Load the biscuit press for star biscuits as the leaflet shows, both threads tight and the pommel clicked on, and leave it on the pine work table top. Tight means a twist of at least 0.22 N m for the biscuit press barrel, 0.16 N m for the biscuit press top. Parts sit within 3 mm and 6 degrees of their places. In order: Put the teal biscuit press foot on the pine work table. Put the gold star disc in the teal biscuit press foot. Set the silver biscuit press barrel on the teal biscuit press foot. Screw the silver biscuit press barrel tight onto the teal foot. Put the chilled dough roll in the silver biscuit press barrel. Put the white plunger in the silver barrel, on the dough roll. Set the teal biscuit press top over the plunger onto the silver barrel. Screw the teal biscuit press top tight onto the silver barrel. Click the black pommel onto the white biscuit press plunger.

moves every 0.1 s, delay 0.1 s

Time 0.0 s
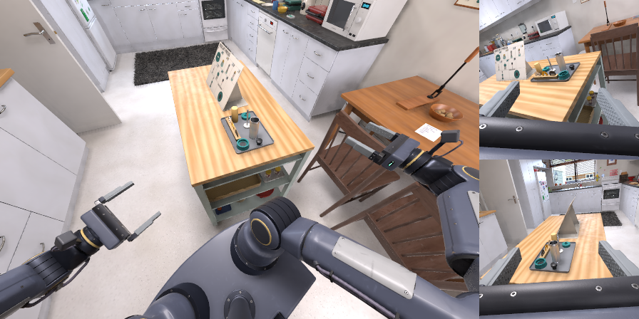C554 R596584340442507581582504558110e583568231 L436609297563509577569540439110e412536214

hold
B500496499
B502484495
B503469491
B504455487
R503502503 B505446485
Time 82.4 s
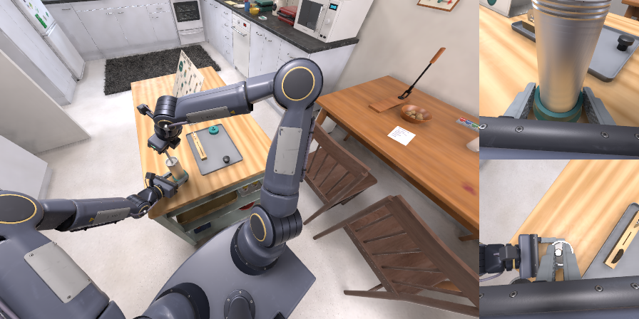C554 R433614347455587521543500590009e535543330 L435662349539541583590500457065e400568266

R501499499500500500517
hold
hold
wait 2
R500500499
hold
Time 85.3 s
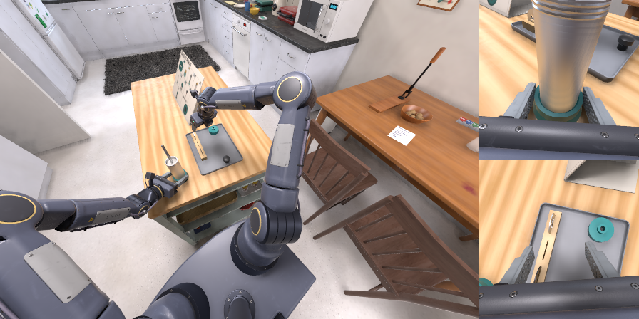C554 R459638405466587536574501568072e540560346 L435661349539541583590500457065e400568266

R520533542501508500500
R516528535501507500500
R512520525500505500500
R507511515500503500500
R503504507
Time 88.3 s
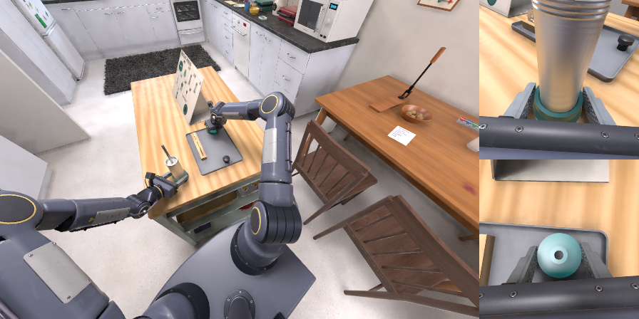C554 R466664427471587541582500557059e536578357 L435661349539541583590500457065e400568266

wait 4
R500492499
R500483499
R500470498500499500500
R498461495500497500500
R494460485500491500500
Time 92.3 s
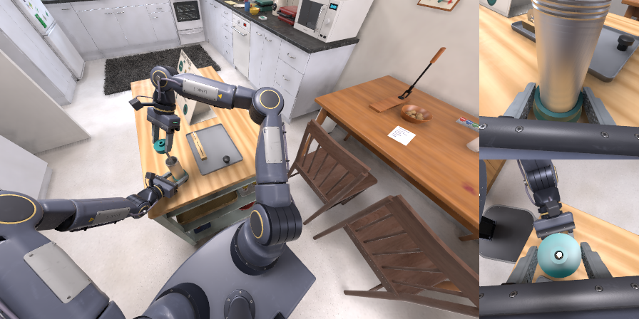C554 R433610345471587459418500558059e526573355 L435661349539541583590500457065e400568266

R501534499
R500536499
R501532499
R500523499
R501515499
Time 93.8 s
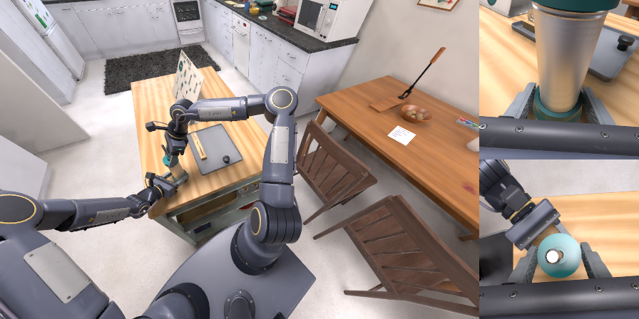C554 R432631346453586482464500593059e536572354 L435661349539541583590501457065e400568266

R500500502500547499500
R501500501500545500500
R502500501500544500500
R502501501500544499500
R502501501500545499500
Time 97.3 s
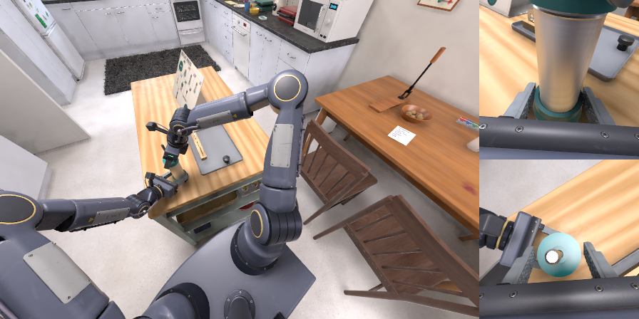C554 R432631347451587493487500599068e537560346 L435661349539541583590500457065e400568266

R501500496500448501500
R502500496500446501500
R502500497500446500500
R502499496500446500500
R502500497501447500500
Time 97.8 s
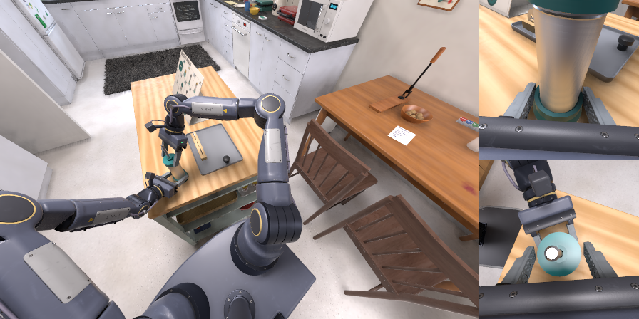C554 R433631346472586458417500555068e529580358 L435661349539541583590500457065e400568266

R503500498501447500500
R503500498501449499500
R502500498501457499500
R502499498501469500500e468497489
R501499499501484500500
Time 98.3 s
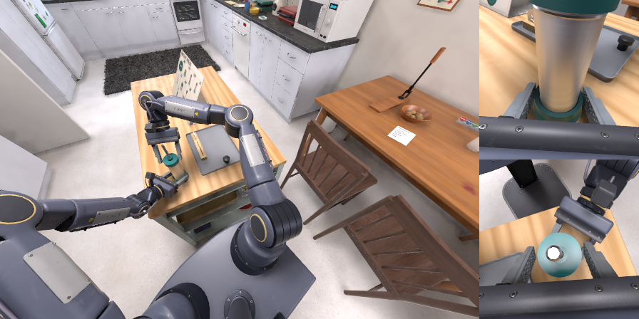C554 R435631345513586451403499474068e505589357 L435661349539541583590500457065e400568266

hold
hold
hold
R501499499501500500460
R501499499501500500460
R500499499500500500460
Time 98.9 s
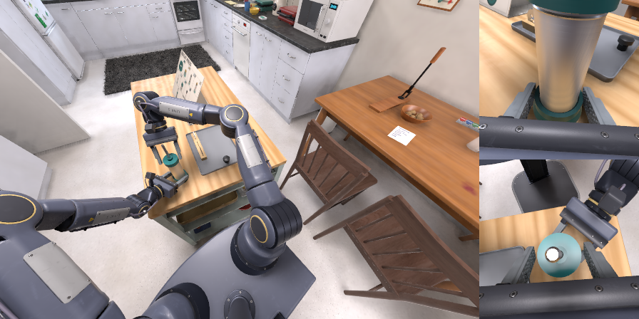C554 R435631345517586453406500466068e501588355 L435661349539541583590500457065e400568266

R500500499
R500500499500500500460
R501500499500500500490
R500500499500505500490
R500500499500516500490
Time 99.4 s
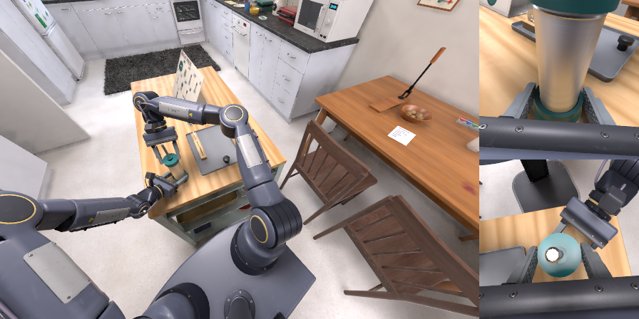C554 R435631345517586453406500467059e501588355 L435661349539541583590500457065e400568266

R499500499501530500500
R498500499500542500500
R498500499500550500500
R498500500500554500500
R498500500500554500500
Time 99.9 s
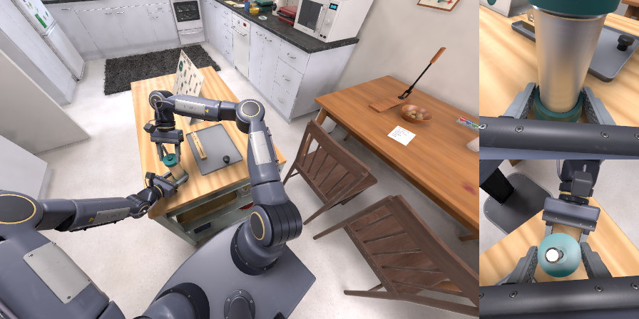C554 R434631345489587451402500522059e517584359 L435661349539541583590500457065e400568266

R498500501500553500500
R498500501500554500500
R499500501500554500500
R499500502500552500500
R500500502500549499500
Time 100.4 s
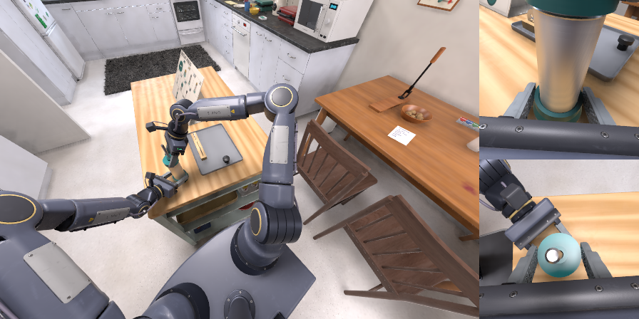C554 R432631346452586486471500596059e537561347 L435661349539541583590501457065e400568266

R501500501500546499500
R501500501500545500500
R501500501500543500500
R502500501500543499500
R502501501499545499500
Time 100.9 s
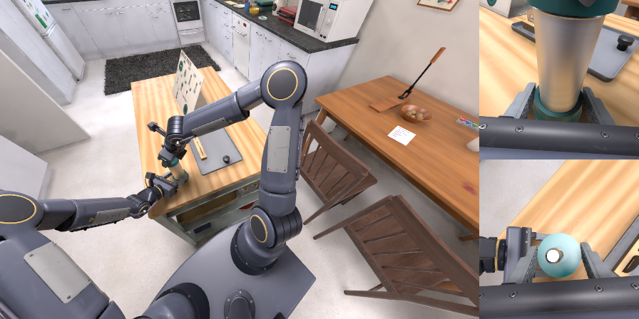C554 R432631348456586525549500587059e525542329 L435661349539540583590501457065e400568266

R502501501500546500500
R503501501500549500500
R503500500500553500500
R503500500500554500500
R503500499500553500500
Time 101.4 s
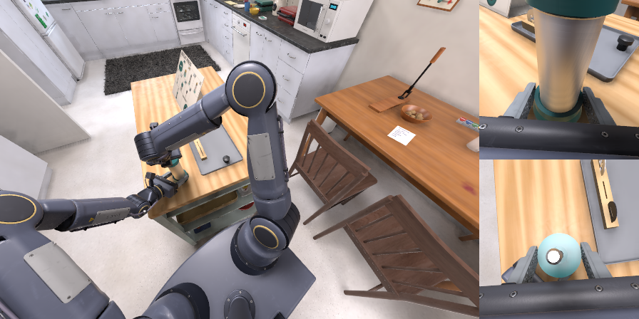C554 R434631349486587548596500528059e510541323 L435661349539540583590500457065e400568266

R503500499500553500500
R503500498500551500500
R503500497500544500500
R502500497500534500514
R501500498500518500509
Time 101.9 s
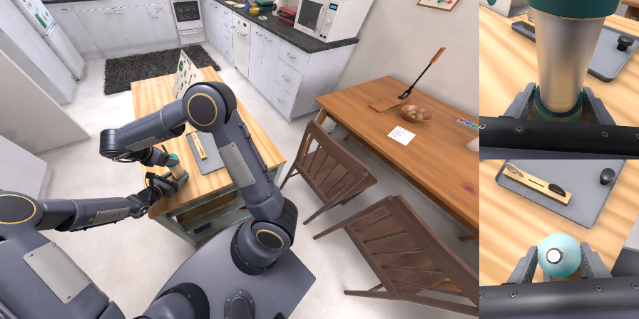C554 R435631348530587540581500441059e490549321 L435661349539541583590500457065e400568266

hold
hold
R501500499
hold
R501499500500497500500
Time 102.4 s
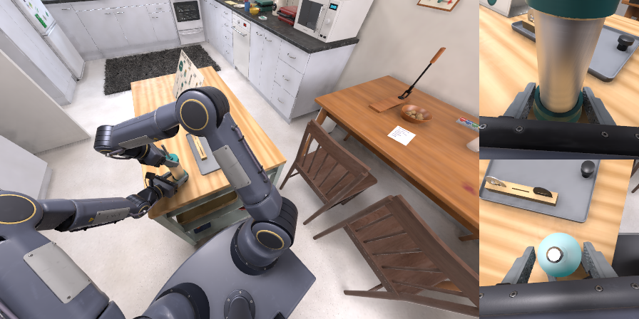C554 R435632348536587535570499429068e487551321 L435661349539541583590500457065e400568266

R500499500500486500500
R500500500500473501500
R499499500500460501500
R498499501500451500500
R498499500500447500500
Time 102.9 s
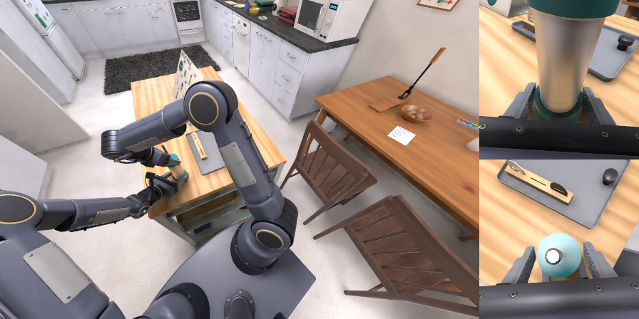C554 R435632348517587547594500466068e497545321 L435661349539541583590500457065e400568266

R498499499500447500500
R498499499500447501500
R498499498500447500500
R499499498500449500500
R498499498500452500500
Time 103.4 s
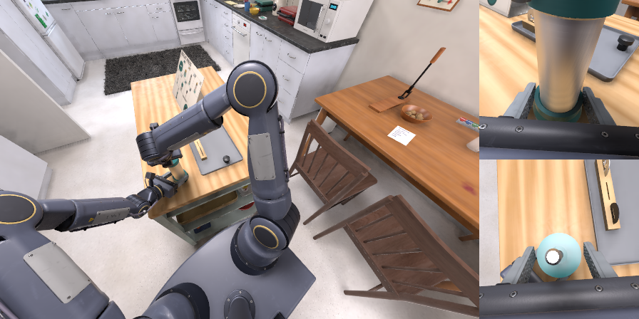C554 R433632348472587541582499557068e519540325 L435661349539541583590500457065e400568266

R499500498500455501500
R499500498500457501500e530519527
R500499497500458500500
R500499497500458500500
R500499497500458500500
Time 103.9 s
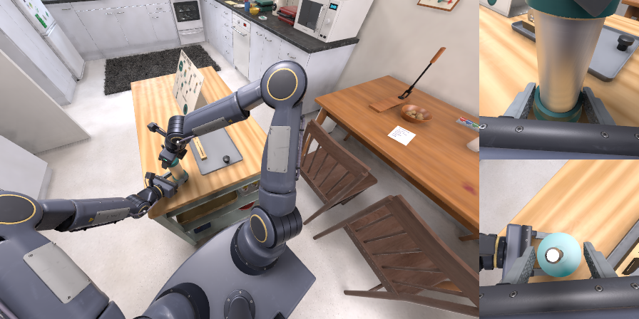C554 R432631347452587513525500597068e531547335 L435661349539541583590500457065e400568266

R500500497500453500500
R501500496500449500500
R501500497500446500500
R502500497500446500500
R502500496500446500500
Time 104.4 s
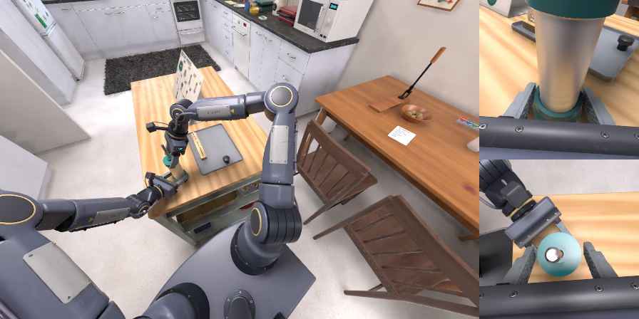C554 R433631346458587472444500583068e534571354 L435661349539541583590500457065e400568266

R502500496500447500500
R502500497501446500500
R503500498501446500500
R503500498501453499500
R502500498501463499500
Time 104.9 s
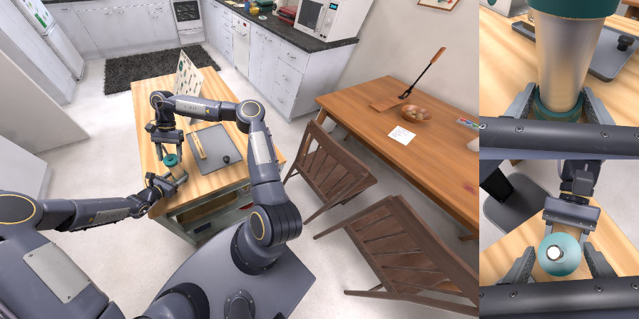C554 R434631345502586449400499494068e507588357 L435661349539541583590500457065e400568266

R501499498501476499500
R501499499
hold
R501500499501500500500
R500499499501500500460
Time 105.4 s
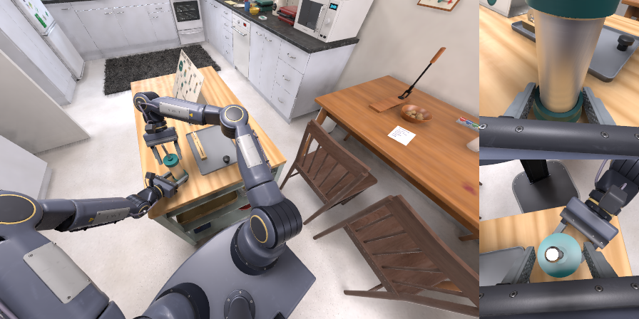C554 R435631345517586452406500466068e501588355 L435661349539541583590500457065e400568266

R500499499500500500460
R500499499500500500460
hold
R501499499500500500490
R501499499500500500490
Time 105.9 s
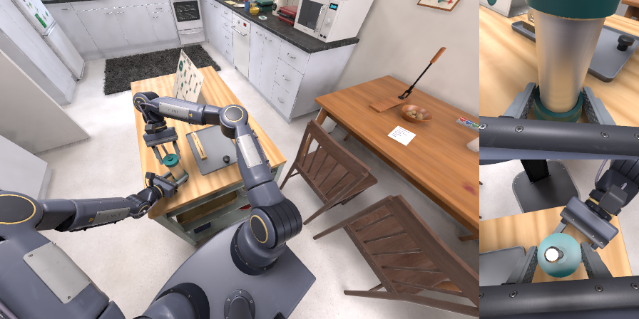C554 R435631345517586452406500466059e501588355 L435661349539541583590500457065e400568266

R501499499500501500490
R500500499501510500500
R499500499501523500500
R499500499500537500500
R498500499500547500500
R498500500500553500500
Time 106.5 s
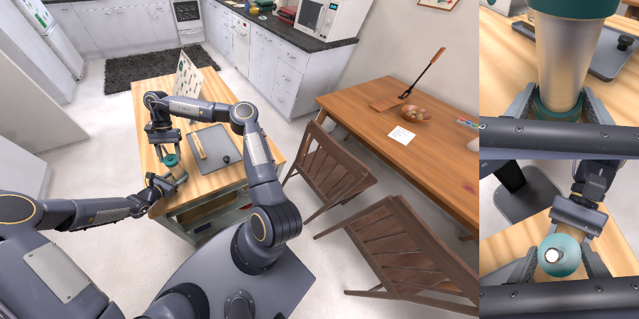C554 R434631345493587451401500513059e514586358 L435661349539541583590500457065e400568266

R498500500500553500500
R498500501500554500500e545468490
R498500501500553500500
R499500501500553500500
R499500502500552500500
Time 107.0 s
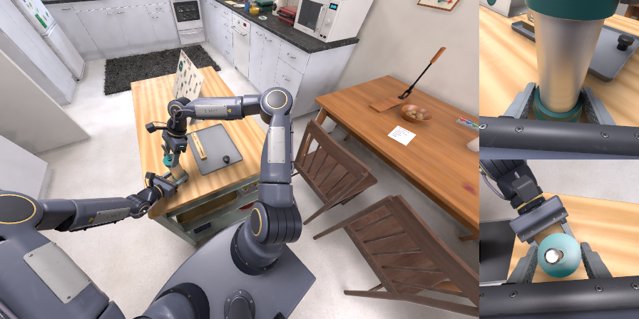C554 R432632346456586477453500588059e535569352 L435661349539541583590501457065e400568266

R500500502500551499500
R500500502500548499500
R501500501500545500500
R501500501500543500500
R502500501500543500500
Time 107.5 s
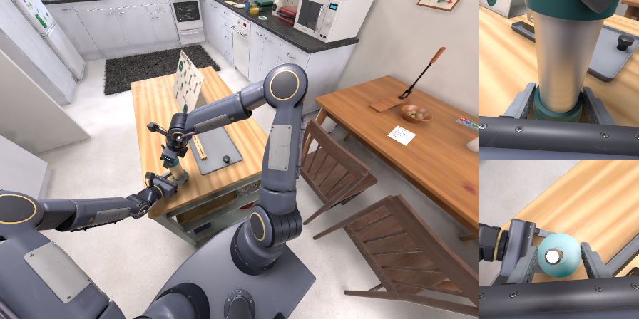C554 R432632347452586514528500596059e532548337 L435661349539540583590501457065e400568266

R502500501500544499500
R502500501500546499500
R502500501500548500500
R503500501500551500500
R503500500500553500500
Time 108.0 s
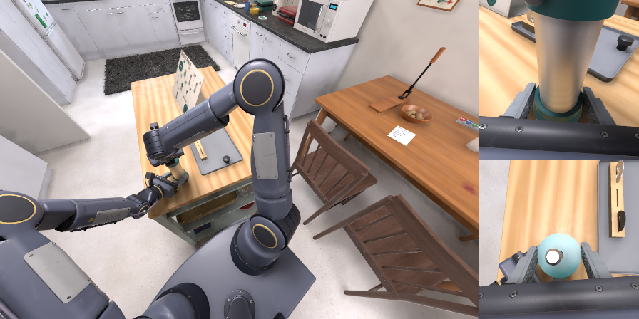C554 R433632348477587545589500546059e516540324 L435661349539540583590501457065e400568266

R503500499500554500500
R503500499500554500500
R503500498500552500500
R503500498500547500500
R503500497500540500514
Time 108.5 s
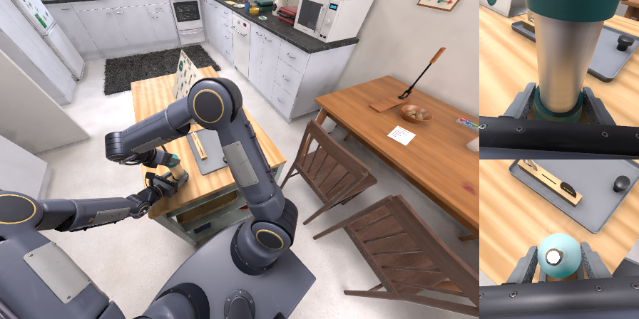C554 R435632348527587542585500447059e490548320 L435661349539541583590500457065e400568266

R502500498500525500509
R501500498500512500500
hold
hold
R500499500500491500500
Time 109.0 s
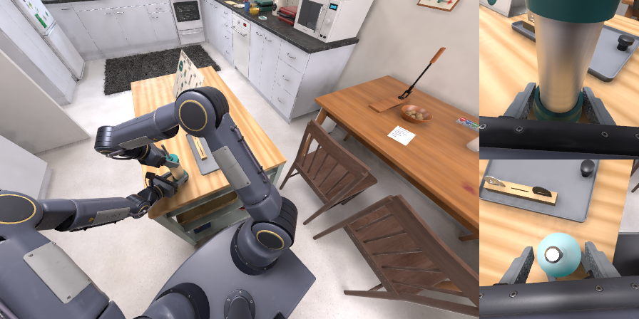C554 R435632348536587535570500429068e486551320 L435661349539541583590500457065e400568266

R500499501500479500500
R500499501500466501500
R499500501500455501500
R498499500500449500500
R498499500500447500500
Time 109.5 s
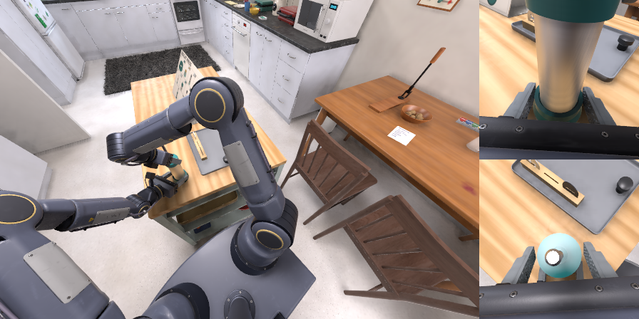C554 R435632349512587548597500475068e495546320 L435661349539541583590500457065e400568266

R498499499500448500500
R498499498500446500500
R498499498500449500500
R499499498500451501500
R499499498500454501500
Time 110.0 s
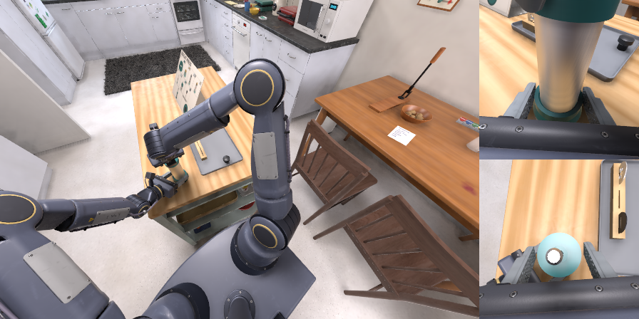C554 R433632348465587536571499570068e520540325 L435661349539541583590500457065e400568266

R499499497500457500500e530514524
R499500498500458500500
R500500498499459500500
R500499497499458500500
R500499497500456500500
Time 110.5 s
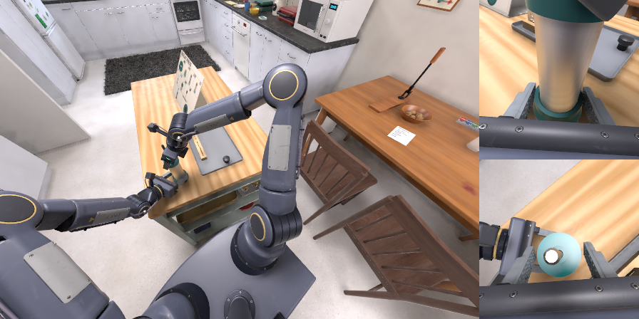C554 R433632347451587506512500599068e532548336 L435661349539541583590500457065e400568266

R500500497500453500500
R501500496500448500500
R502500496500446501500
R502500496500447501500
R502500497500446500500
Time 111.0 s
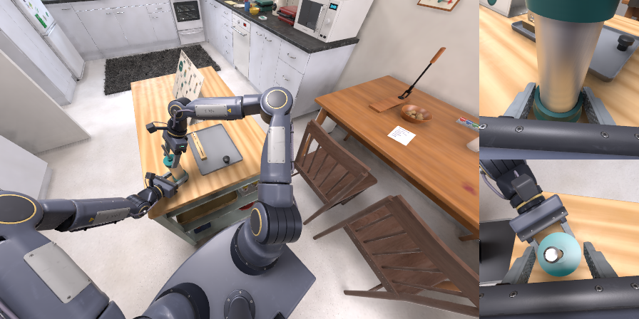C554 R433632346464586465431500572068e533573355 L435661349539541583590500457065e400568266

R502500497501446500500
R503500497501447500500
R503500497501448500500
R502500498501456499500
R502500499501468499500
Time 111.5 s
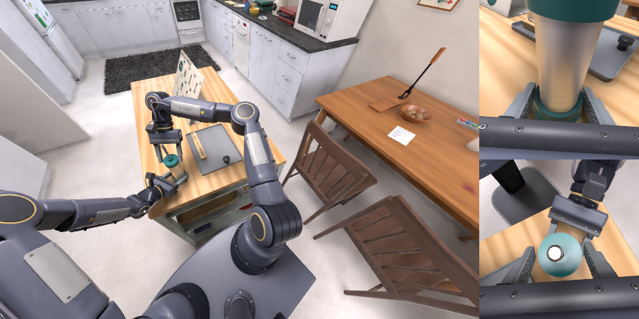C554 R434632345505586449401499487068e510587358 L435661349539541583590500457065e400568266

R501499499501483499500
R501499499501494500500
hold
hold
R500499499501501500460
R500499499501500500460
